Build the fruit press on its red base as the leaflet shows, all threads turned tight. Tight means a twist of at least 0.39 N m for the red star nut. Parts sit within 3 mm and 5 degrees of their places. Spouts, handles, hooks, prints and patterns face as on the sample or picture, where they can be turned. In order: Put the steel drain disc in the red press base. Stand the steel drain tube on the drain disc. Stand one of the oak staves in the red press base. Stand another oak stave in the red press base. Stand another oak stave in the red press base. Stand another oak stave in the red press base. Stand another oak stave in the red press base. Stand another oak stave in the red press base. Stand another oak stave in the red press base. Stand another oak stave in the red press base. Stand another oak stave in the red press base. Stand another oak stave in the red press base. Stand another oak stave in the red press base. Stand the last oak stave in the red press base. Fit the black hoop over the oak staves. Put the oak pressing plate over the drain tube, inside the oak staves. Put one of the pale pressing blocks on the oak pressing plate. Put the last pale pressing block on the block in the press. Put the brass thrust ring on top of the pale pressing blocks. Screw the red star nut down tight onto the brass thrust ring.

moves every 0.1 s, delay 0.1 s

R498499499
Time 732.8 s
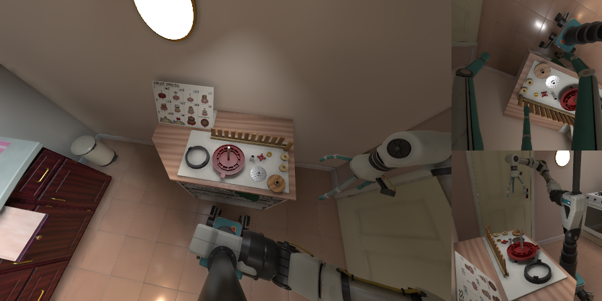C563 R606652295500600500404500527175t500404700i583548700m417548700e619597209

B500505500
B500519500
B500535500
B500545500
B500544500
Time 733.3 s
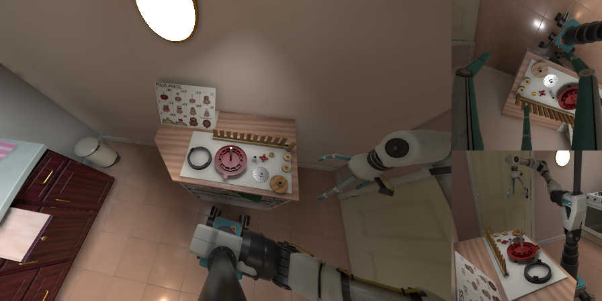C563 R602652296499600500404499527175t500404700i583548700m417548700e613595211

B500532500
hold
hold
hold
R511502496
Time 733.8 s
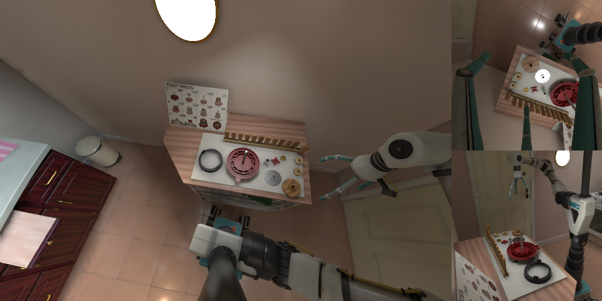C563 R608652294500600500404500527175t500404700i583548700m417548700e623598207

hold
hold
hold
hold
hold
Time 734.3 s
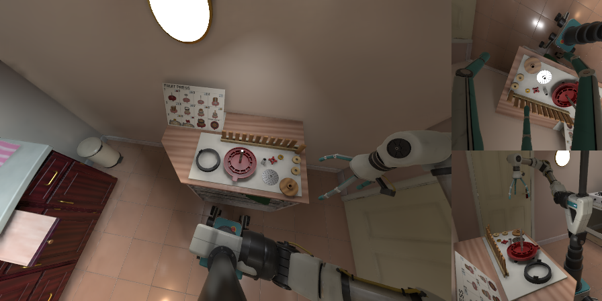C563 R605651295500600500404500527175t500404700i583548700m417548700e618596209

hold
hold
hold
hold
R498499499
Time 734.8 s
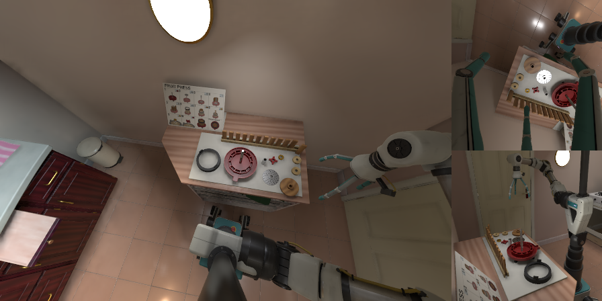C563 R606652295500600500404500527175t500404700i583548700m417548700e619597209

R500501497500501500500
R503503494500502500500
R508507489500503501500
R511512485500505502500
R513517482501506503500e512526481
R513522480501506503500
